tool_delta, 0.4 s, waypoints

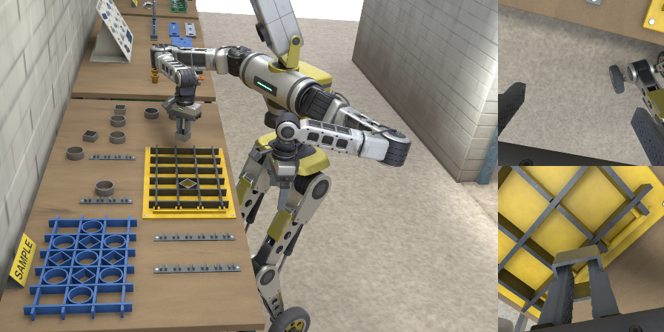R -144 885 1686, -1 100 0, -90 -1 43, 16. L 160 823 1263, 0 100 0, -14 0 99, 110. Base. Camera 975, 5 51 86, 100 -10 0

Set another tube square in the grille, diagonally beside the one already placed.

R556410500501500513503 L500500500
